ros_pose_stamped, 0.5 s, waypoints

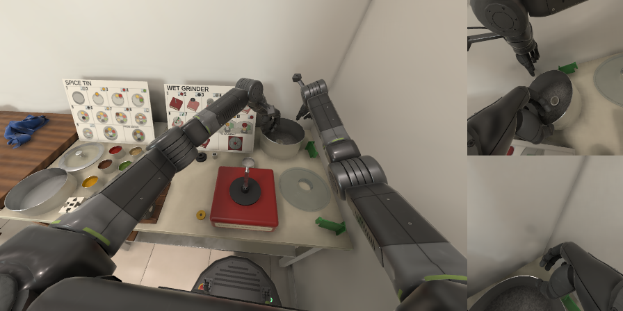R 745 -235 141, 28 20 -94, 58 -81 0, 24, tips 15 28 124, 24 66 125, 6 67 126, -10 41 66, -21 39 60. L 631 -74 140, 0 0 -100, -58 81 0, 24, tips 15 -27 124, 24 -66 125, 6 -66 125, -10 -40 66, -21 -39 59. Base. Head 7 47. Camera 88 8 576, 65 8 -75, 12 -99 0
right_pose: {position: {x: 0.7452, y: -0.2350, z: 0.1412}, orientation: {x: -0.938, y: -0.300, z: -0.165, w: 0.055}}
right_gripper: {position: 0.0240}
right_thumb: {thumb_x: 0.0153, thumb_y: 0.0275, thumb_z: 0.1244}
right_index: {index_x: 0.0237, index_y: 0.0663, index_z: 0.1252}
right_middle: {middle_x: 0.0061, middle_y: 0.0666, middle_z: 0.1255}
right_ring: {ring_x: -0.0098, ring_y: 0.0406, ring_z: 0.0660}
right_little: {little_x: -0.0214, little_y: 0.0392, little_z: 0.0598}
left_pose: {position: {x: 0.6314, y: -0.0743, z: 0.1402}, orientation: {x: -0.306, y: 0.952, z: 0.000, w: 0.000}}
left_gripper: {position: 0.0238}
left_thumb: {thumb_x: 0.0146, thumb_y: -0.0273, thumb_z: 0.1244}
left_index: {index_x: 0.0240, index_y: -0.0662, index_z: 0.1249}
left_middle: {middle_x: 0.0064, middle_y: -0.0661, middle_z: 0.1253}
left_ring: {ring_x: -0.0097, ring_y: -0.0404, ring_z: 0.0659}
left_little: {little_x: -0.0213, little_y: -0.0391, little_z: 0.0593}
base: {forward: 0.0000, left: 0.0000, turn_left: 0.000}
head: {pan: 0.120, tilt: 0.819}

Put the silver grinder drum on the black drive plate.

right_pose: {position: {x: 0.7452, y: -0.2339, z: 0.0861}, orientation: {x: -0.938, y: -0.300, z: -0.165, w: 0.054}}
right_gripper: {position: 0.0242}
right_thumb: {thumb_x: 0.0153, thumb_y: 0.0275, thumb_z: 0.1242}
right_index: {index_x: 0.0238, index_y: 0.0665, index_z: 0.1252}
right_middle: {middle_x: 0.0062, middle_y: 0.0665, middle_z: 0.1258}
right_ring: {ring_x: -0.0099, ring_y: 0.0409, ring_z: 0.0661}
right_little: {little_x: -0.0210, little_y: 0.0391, little_z: 0.0603}
left_pose: {position: {x: 0.6315, y: -0.0739, z: 0.0849}, orientation: {x: -0.305, y: 0.952, z: 0.000, w: 0.000}}
left_gripper: {position: 0.0240}
left_thumb: {thumb_x: 0.0147, thumb_y: -0.0270, thumb_z: 0.1244}
left_index: {index_x: 0.0241, index_y: -0.0663, index_z: 0.1249}
left_middle: {middle_x: 0.0064, middle_y: -0.0663, middle_z: 0.1253}
left_ring: {ring_x: -0.0097, ring_y: -0.0404, ring_z: 0.0660}
left_little: {little_x: -0.0209, little_y: -0.0398, little_z: 0.0588}
